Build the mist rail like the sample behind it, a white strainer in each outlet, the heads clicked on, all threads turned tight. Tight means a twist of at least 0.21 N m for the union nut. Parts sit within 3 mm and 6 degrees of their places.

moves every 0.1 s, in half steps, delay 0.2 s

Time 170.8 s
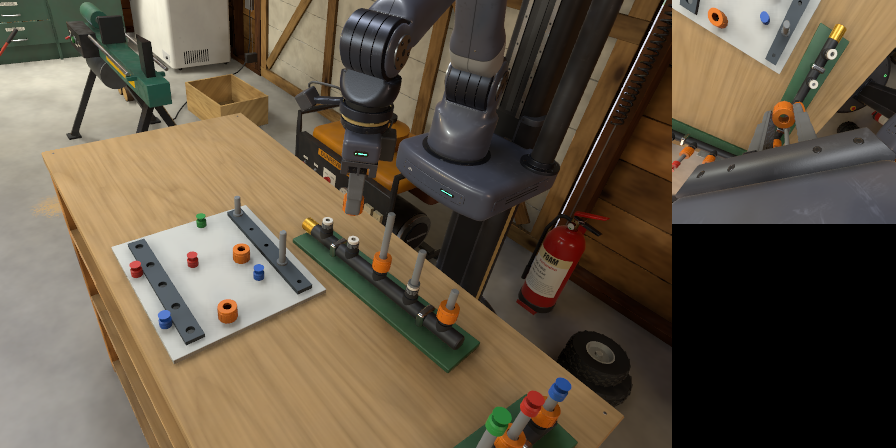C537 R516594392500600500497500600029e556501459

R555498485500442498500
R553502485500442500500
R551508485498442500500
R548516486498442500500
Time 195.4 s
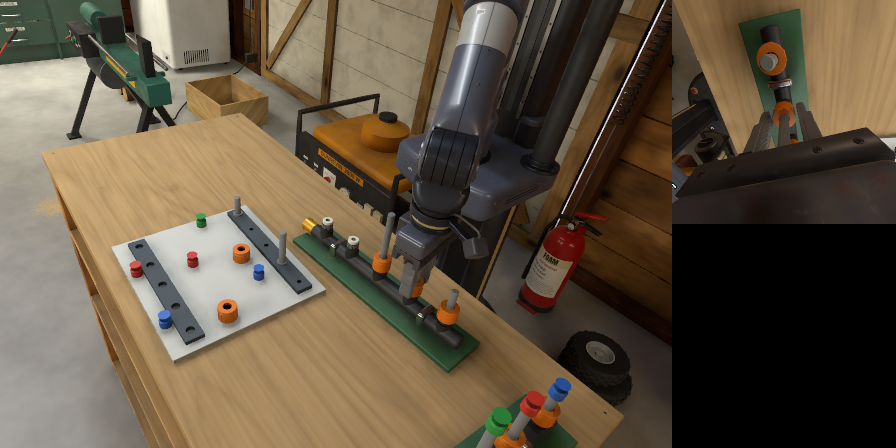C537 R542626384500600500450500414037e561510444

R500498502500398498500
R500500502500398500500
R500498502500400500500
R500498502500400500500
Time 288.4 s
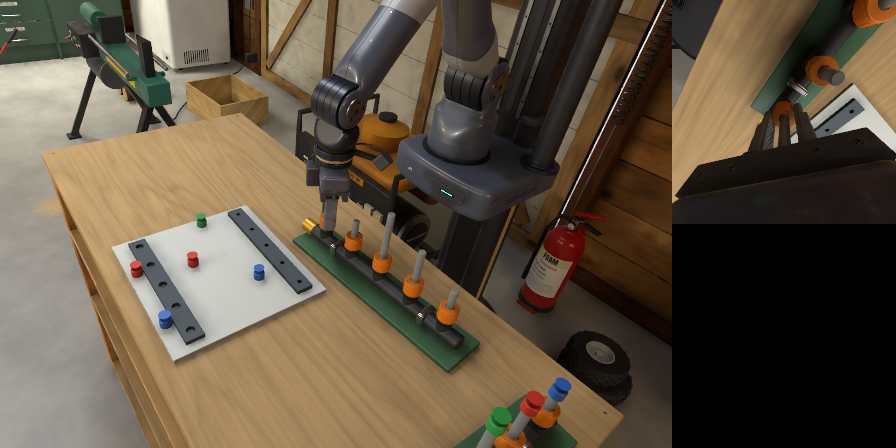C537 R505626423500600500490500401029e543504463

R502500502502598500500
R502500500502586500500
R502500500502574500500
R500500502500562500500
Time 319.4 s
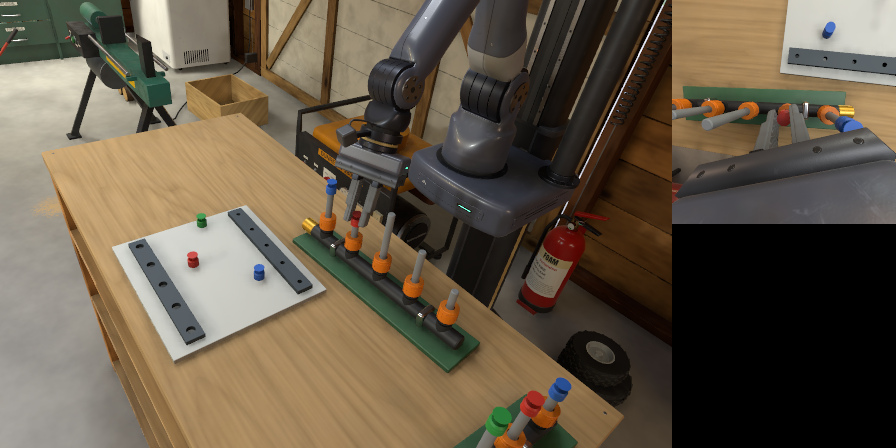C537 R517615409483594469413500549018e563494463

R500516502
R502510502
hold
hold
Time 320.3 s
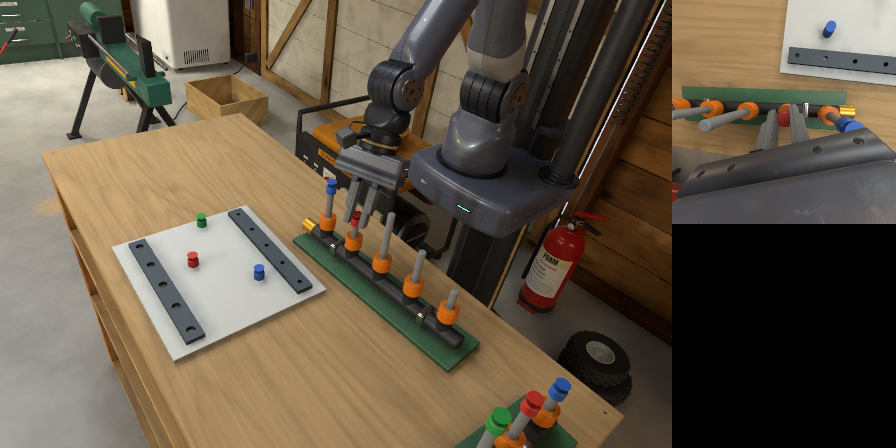C537 R517615409483594470413500549018e563494464

hold
R500498502
hold
R500490502
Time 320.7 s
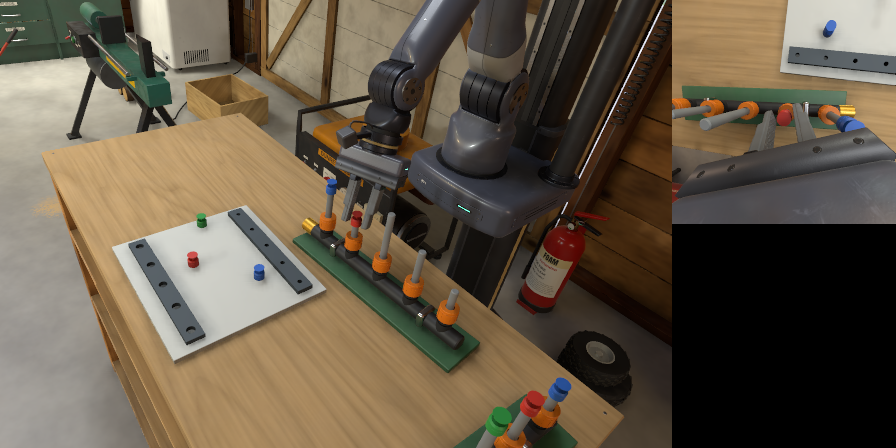C537 R517615409483594470413500549032e563494464

R500474502
R489458505502500498500
R473446508506500497500
R447454515509498495503
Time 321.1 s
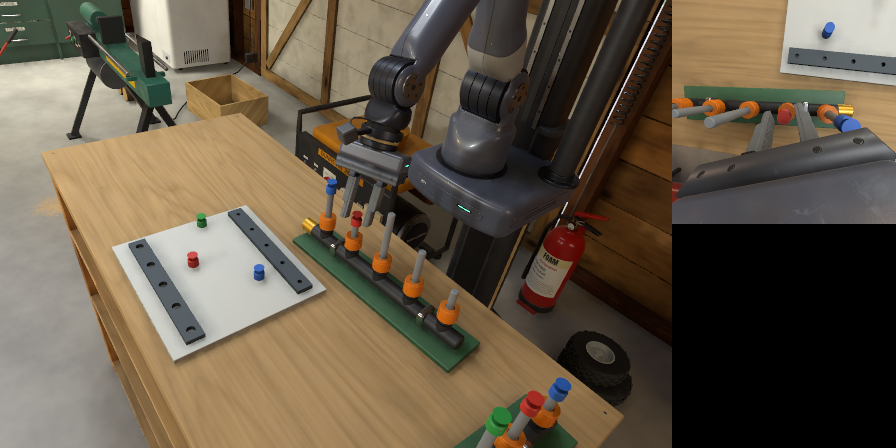C537 R517612409483594470413500549032e565492466

R422472524509498493500
R405494527511500493500
R401508529511500495500
R401518529511500495500
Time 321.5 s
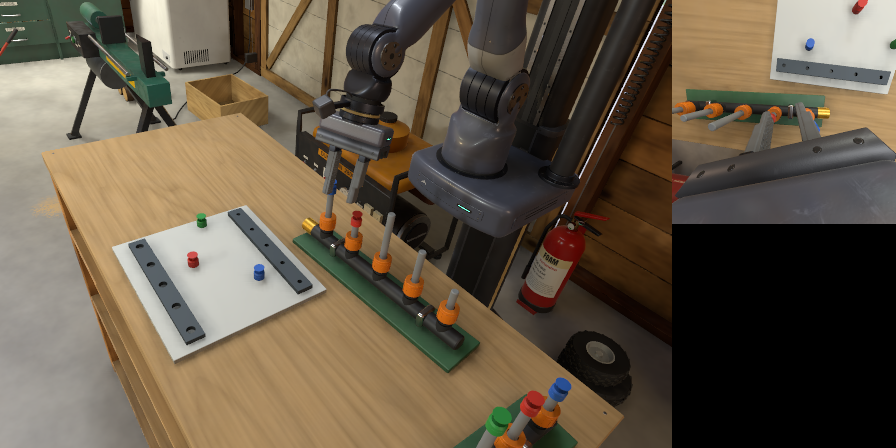C537 R503603413488596476412501548035e559494467

R405522527511500493500
R405528527513500494500
R405534527513500496500
R409538528511498495500
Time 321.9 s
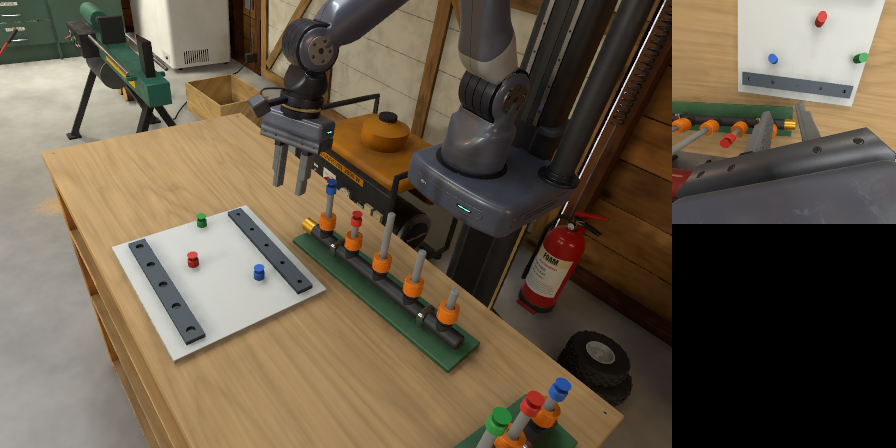C537 R482608419492599485412501548035e543502463

R412542526511498495500
R414546524511500495500
R416552525511500495500
R426550524508500497500
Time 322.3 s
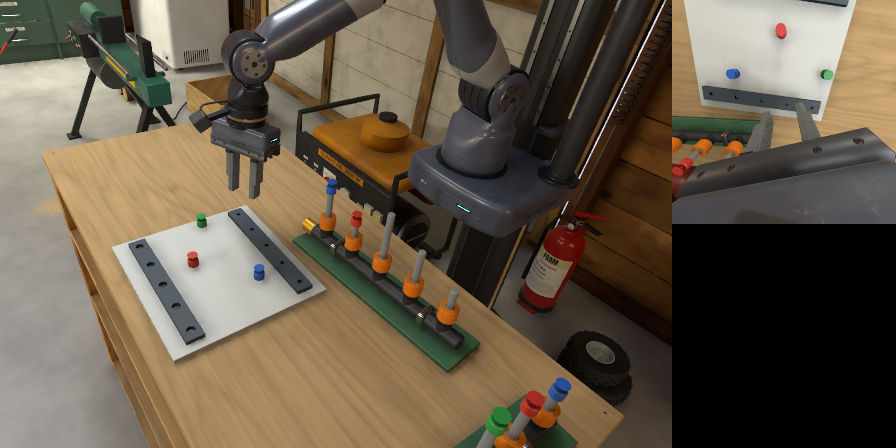C537 R462616425497600493412500547035e526516460

R443544518506500497500
R462532513504500499500
R477522507
R490510503
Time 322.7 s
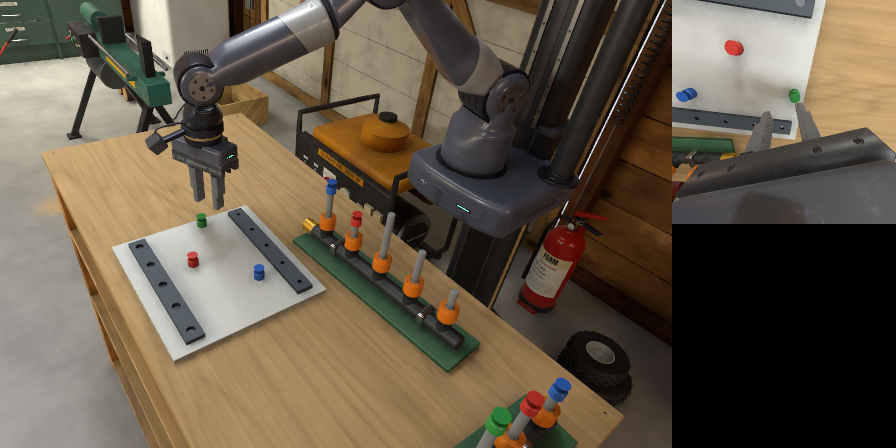C537 R447627429501600500412501547035e515530458

hold
hold
hold
hold
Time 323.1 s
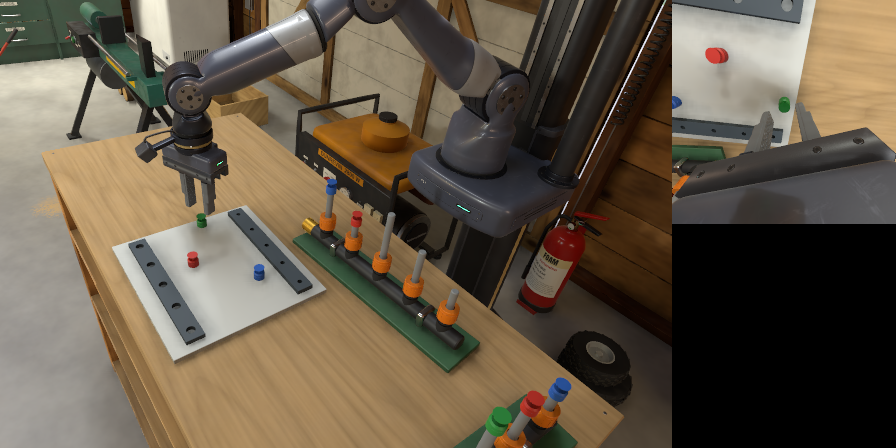C537 R445629430500600500412500547035e514532458

hold
R504498501
hold
R502498500
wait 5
R500510502
R500520502
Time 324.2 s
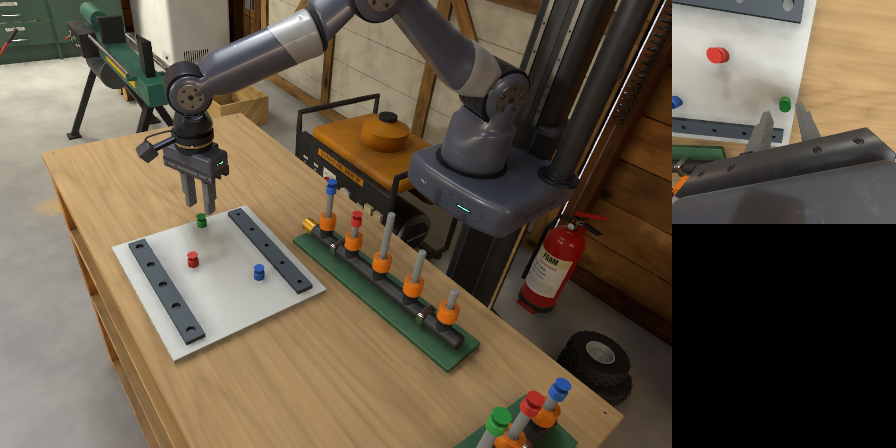C537 R445629429500600500412500547035e514532458

R500528502
R502530502
R502528502
R502522500
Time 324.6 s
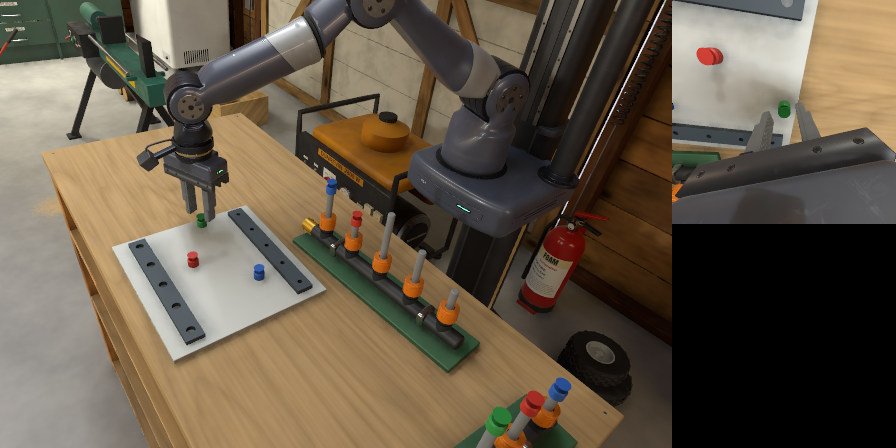C537 R445635430500600500412500547035e512535458

R502512500
hold
R502500502
R500500502500500500465
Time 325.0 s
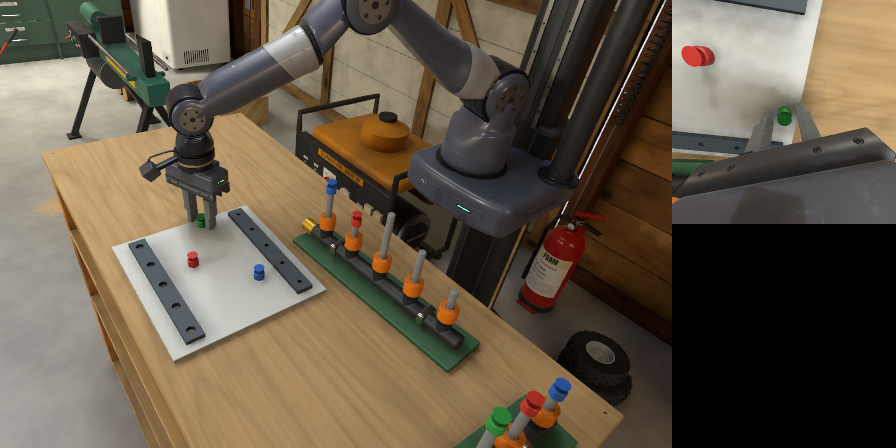C537 R445638430500600500412500547035e512536457

hold
R502498500
hold
hold
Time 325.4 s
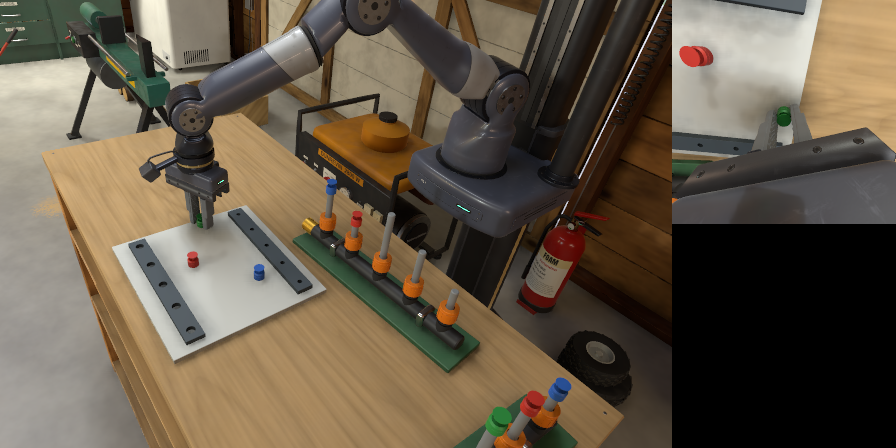C537 R445638430500600500412500547018e511536457

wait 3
R504482501
R510462497500498500500
R530446490500496500500
R549442483500494500500
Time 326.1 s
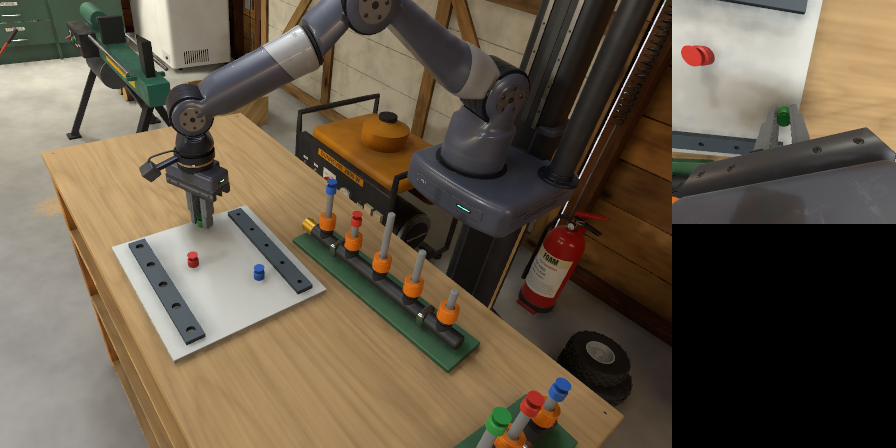C537 R445636430500600500412500547018e513534458

R568438475500492500500
R580440473500492500500
R587444470500492500500
R587448468500492500500
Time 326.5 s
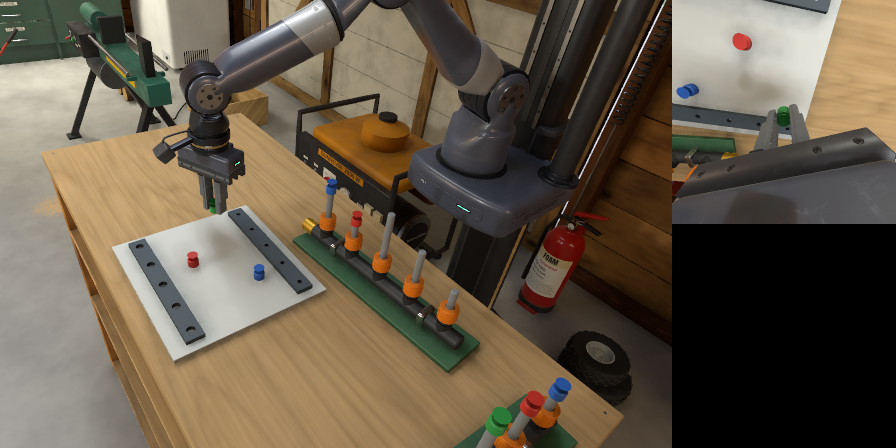C537 R457624425500600500410500543018e524520457

R590450466500494498500
R591454466500494498500
R593456468500492498500
R593458466500492500500
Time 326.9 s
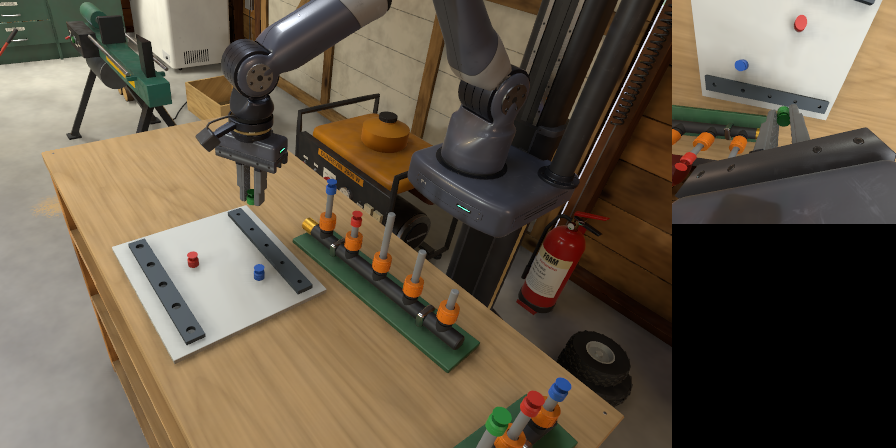C537 R476613418500600500408500538018e538508456

R593460466500492500500
R593462466500492498500
R595464467500492498500
R596466465500492500500
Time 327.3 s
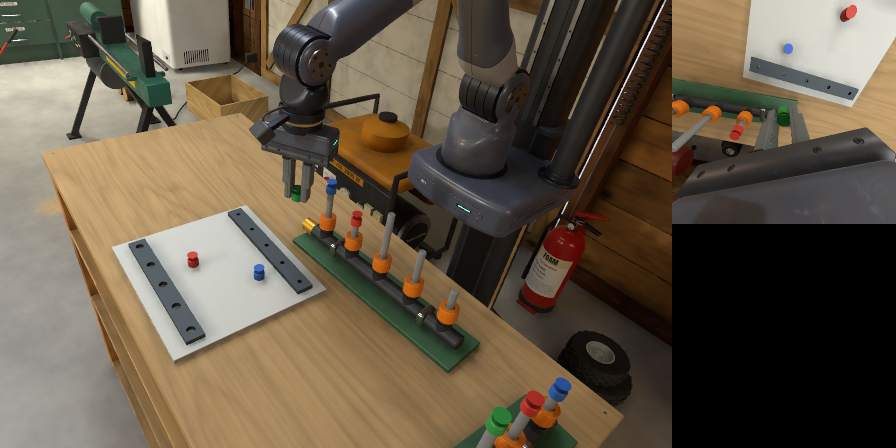C537 R496604410499600500405499532018e552500457

R596470465500492500500
R593476466500492498500
R581486471498494498500
R564496479
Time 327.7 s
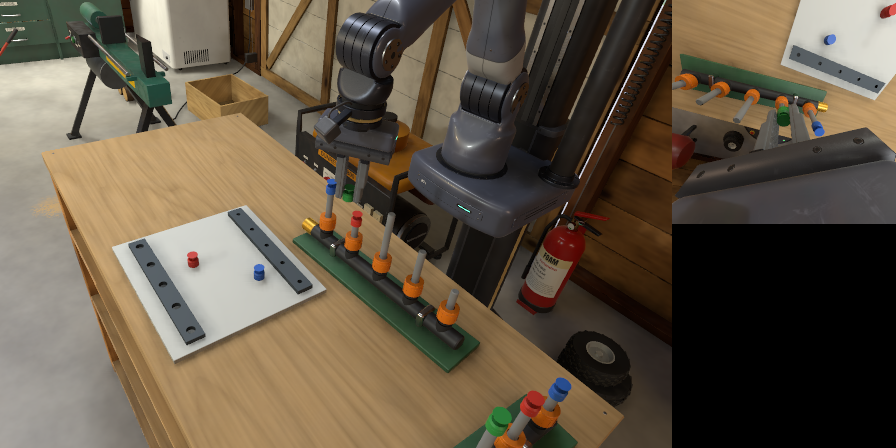C537 R517597402499600501404499526018e564495458

R538504487500498500500
R519508495
R506506499
R500502502
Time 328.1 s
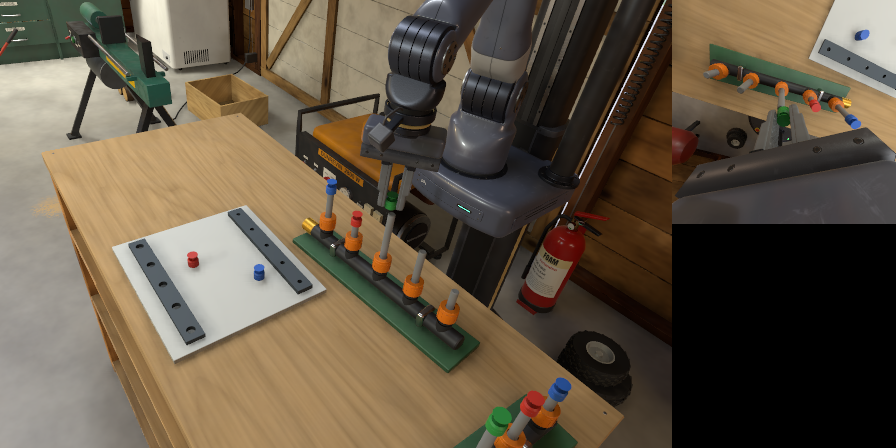C537 R529597397499600501403499524018e568494458

hold
hold
hold
hold
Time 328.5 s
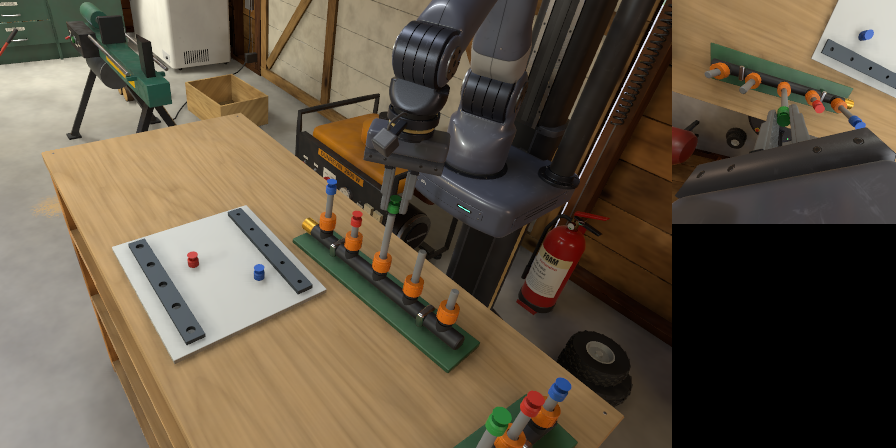C537 R529598397500600500403500524018e568494458

hold
R497500504
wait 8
R500502502
R502506502
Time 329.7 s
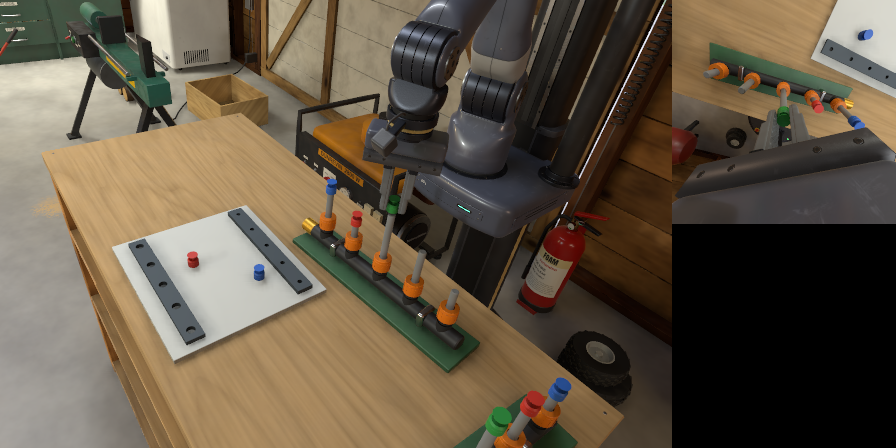C537 R529598397500600500403500524018e568494458

R502510502
R502510502
R500510502
R500508502
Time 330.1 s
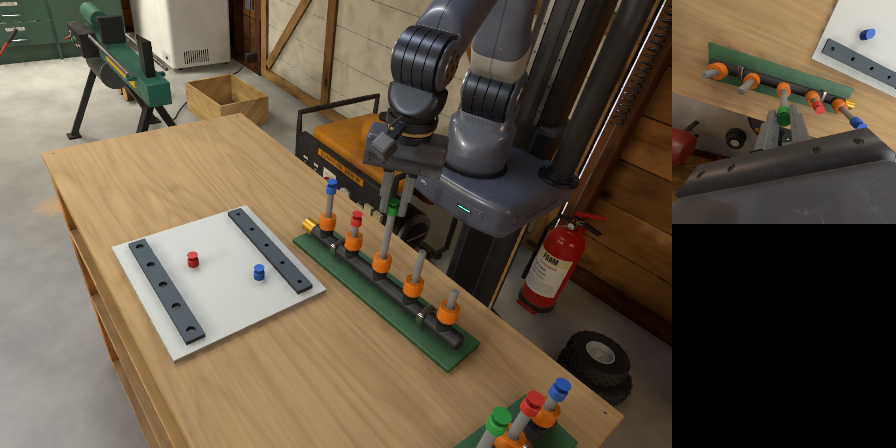C537 R529599398500600501403500524018e567495457

R500508502
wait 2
R500514502
R500524502
R500530502
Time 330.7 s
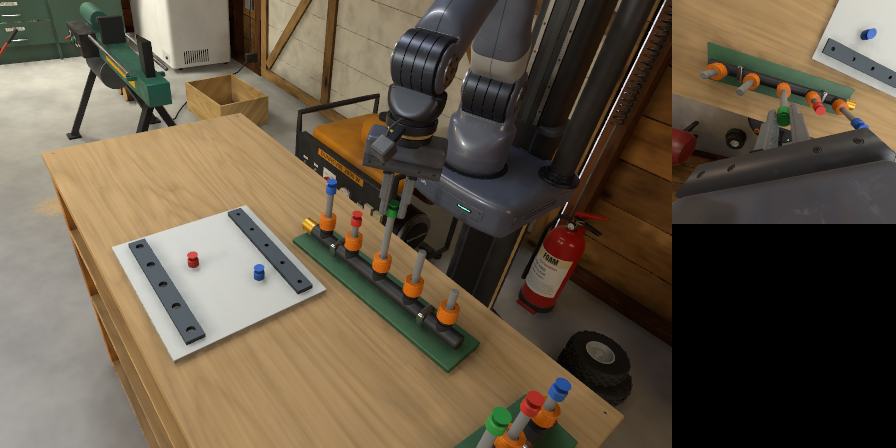C537 R529600398500600500403499524018e567495457

R500534502
R500528502
R500526502500500498500
R500518502
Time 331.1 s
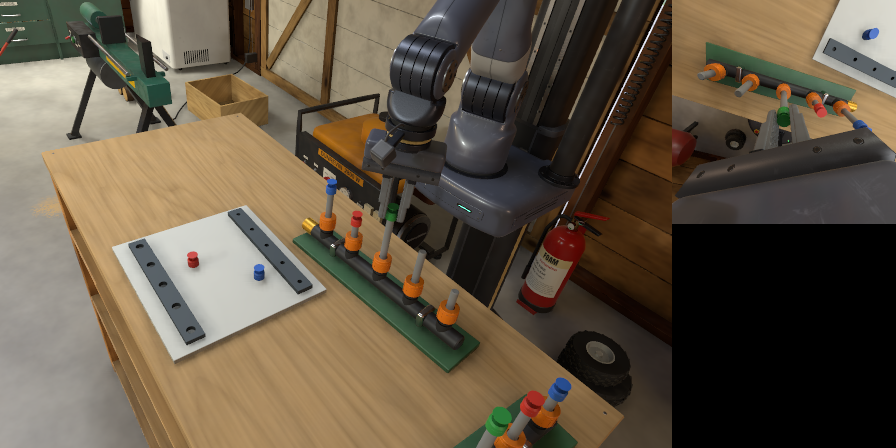C537 R529602397499600500403499524019e566495456

R500512502
R500510502
hold
hold
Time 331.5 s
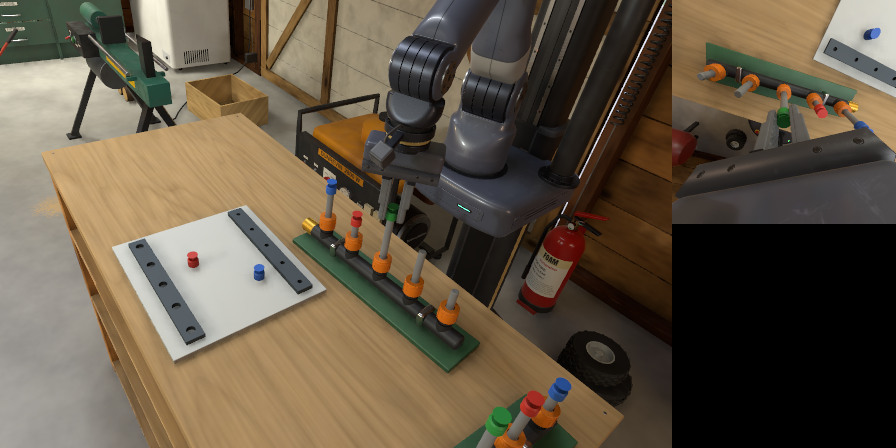C537 R529602397500600500403500524018e566495456

R500504502
R500498502
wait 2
R500498502500500500514
hold
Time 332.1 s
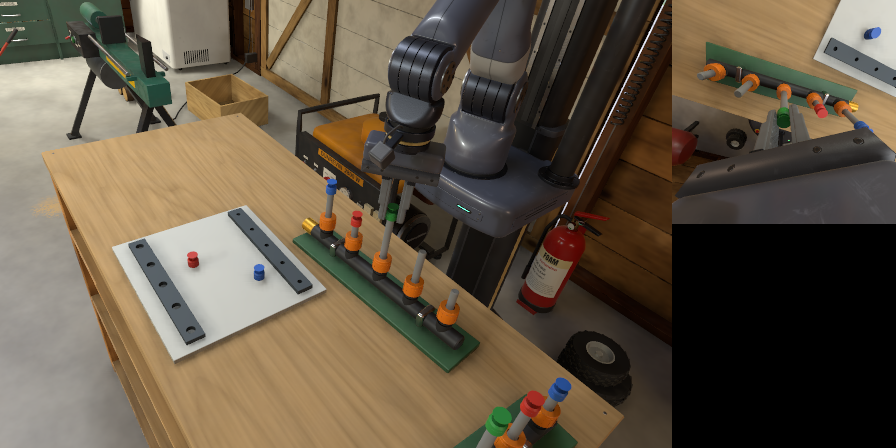C537 R529602397500600500403500524018e566495456

hold
R500498502
R500496502
R500482502
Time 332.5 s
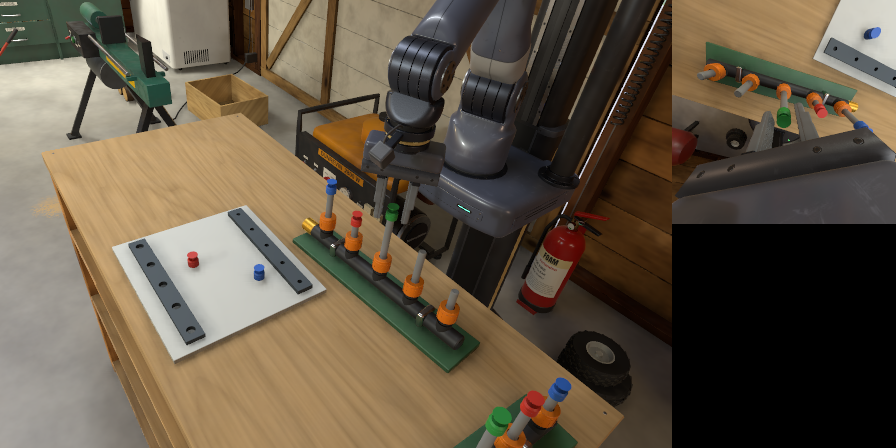C537 R529602398500600500403500524032e566495456

R496466501
R479456503
R457458504500500500503
R429476504
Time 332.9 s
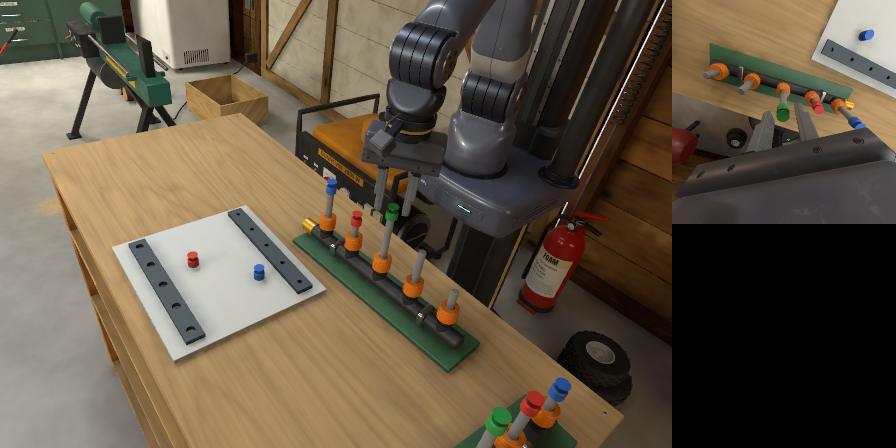C537 R527596398500600500403500524032e567494458

R408502506500498500500
R402520507
R404528507
R406534507
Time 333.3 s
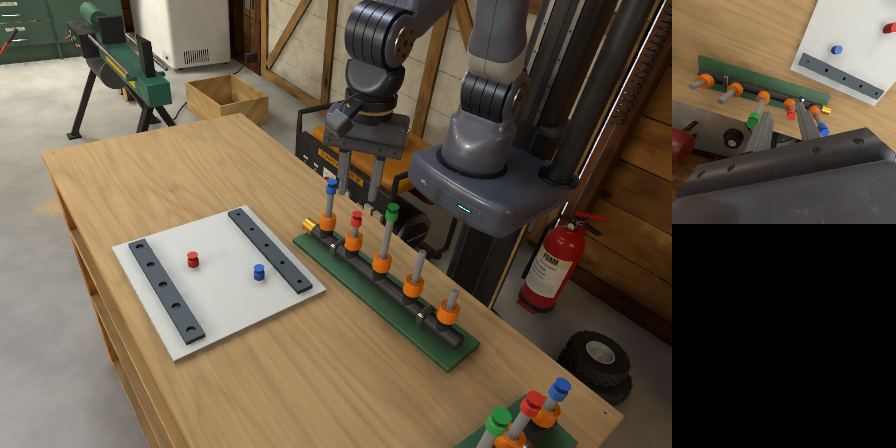C537 R509595398500600500403500523035e558498455

R406538507500498500500
R408540506
R410542506500498502500
R412544506
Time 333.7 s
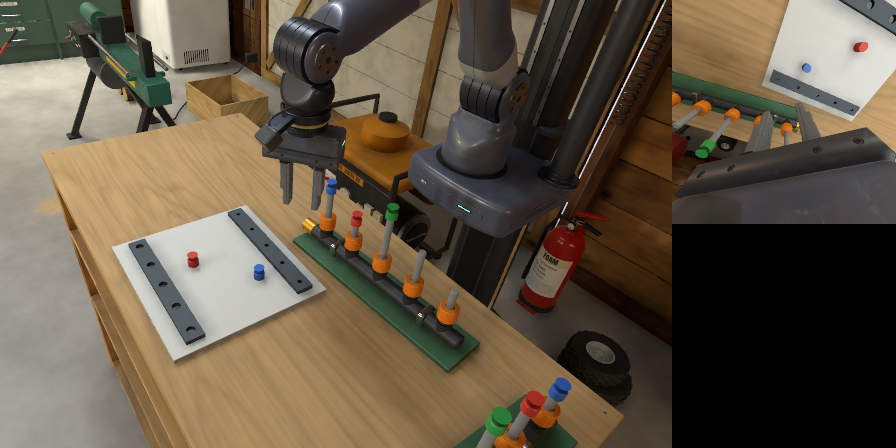C537 R489603400501600500403501522035e544507450

R412548506
R412550506
R414552506
R417554505500498502500
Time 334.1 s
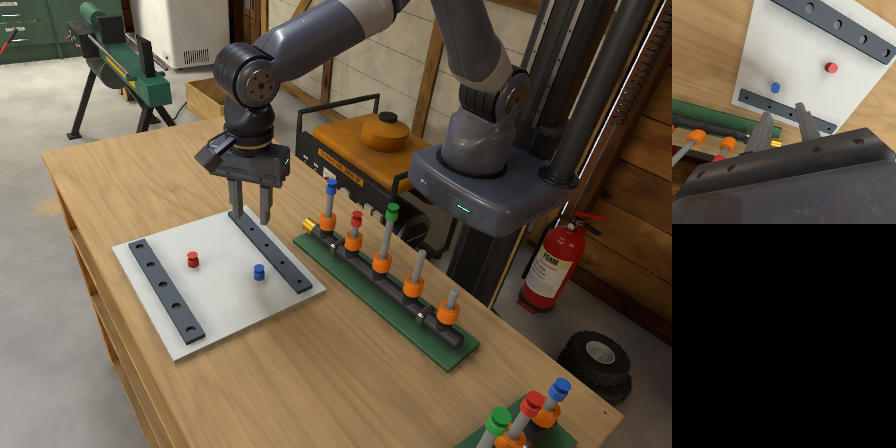C537 R469613401501600501402500522035e530519446

R423554505
R435548505
R451538503
R469524502
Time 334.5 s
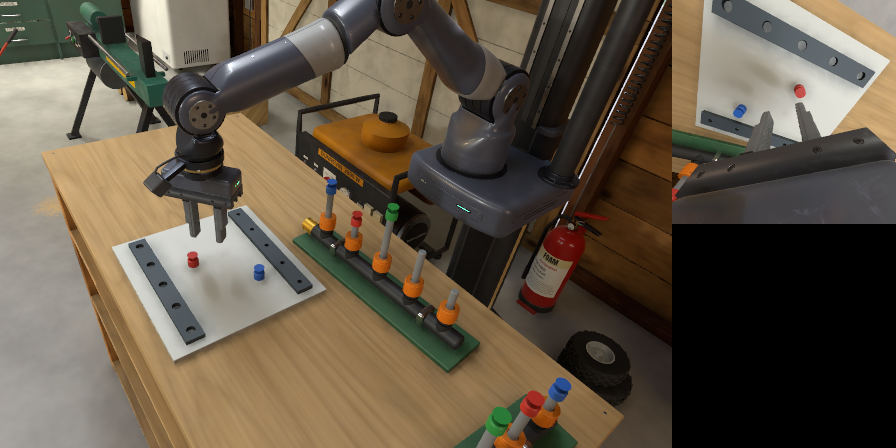C537 R452625402500600501402500521035e518536444

R483514504498498500500
R494506503
hold
hold
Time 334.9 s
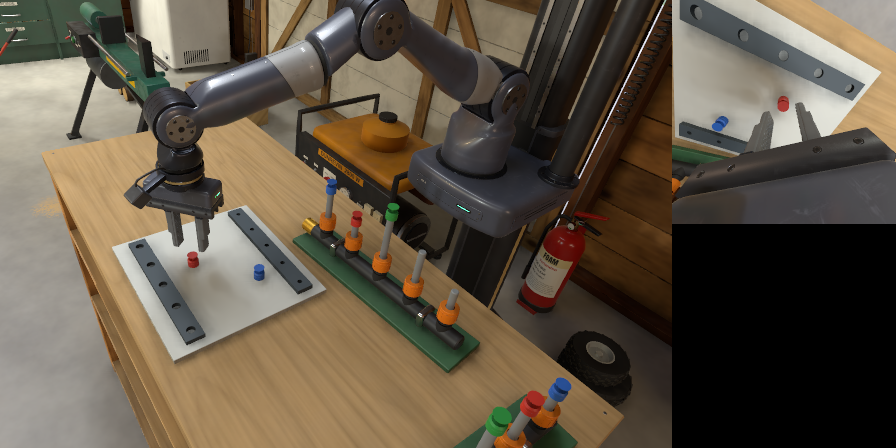C537 R447629402501600500402501520035e515542444

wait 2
R502498500
R502496498
hold
R502498500
hold
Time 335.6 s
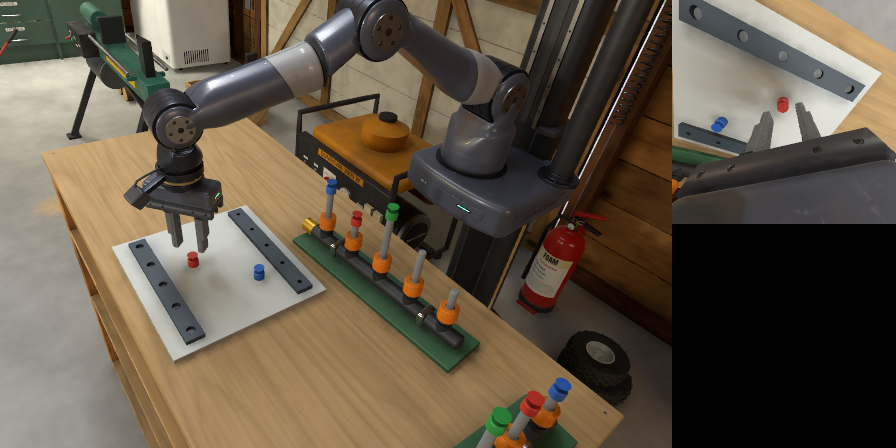C537 R447629401500600500402500520035e515542444

hold
R502498502
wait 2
R502510502
R504520503
R504528503
R502530500
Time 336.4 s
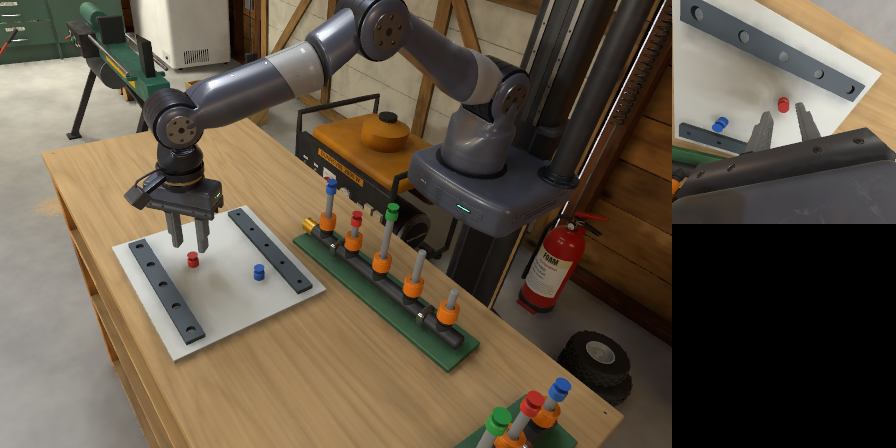C537 R448631402500600500402500520035e515543444

R502528500
R502520500
R502512502
R500506502
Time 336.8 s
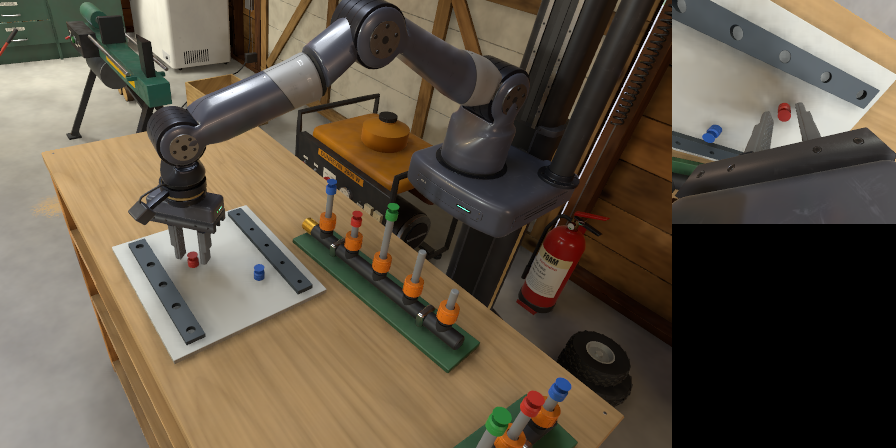C537 R448637401500600500402500520035e514546443

hold
hold
R502498502500500500465
hold
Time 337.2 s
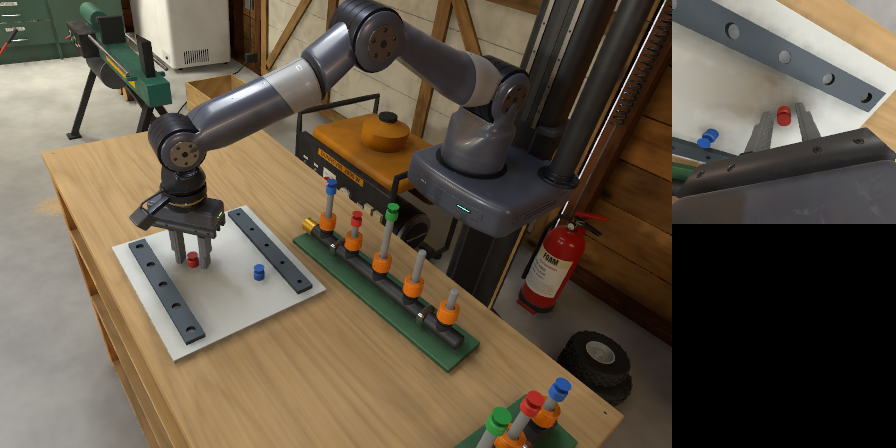C537 R448638402500600500402500520035e514547443

hold
R502498500
hold
hold
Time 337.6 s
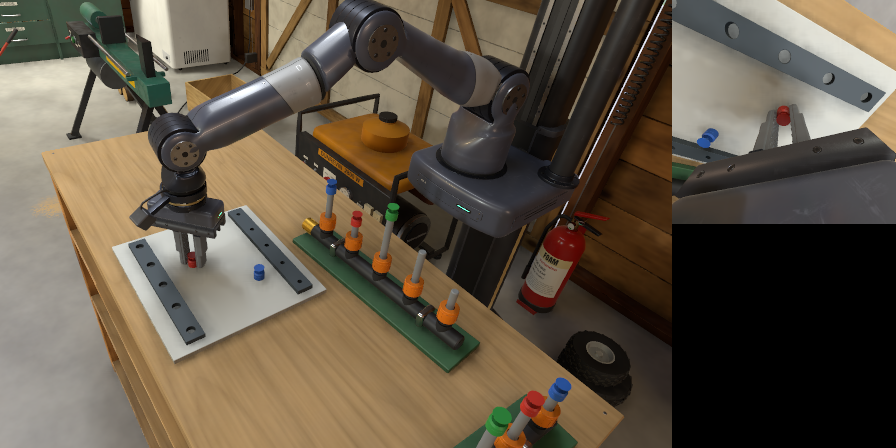C537 R448638402500600500402500520018e514546443

hold
hold
R504480501
R510462499
R533448496500498502500
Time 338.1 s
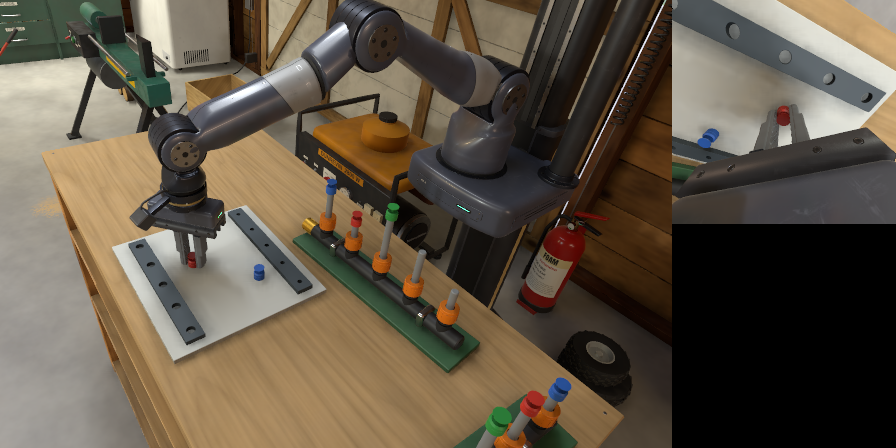C537 R448637401500600500402500520018e514546443

R558444492
R578442489500498500500
R591446484500496498500
R595452485
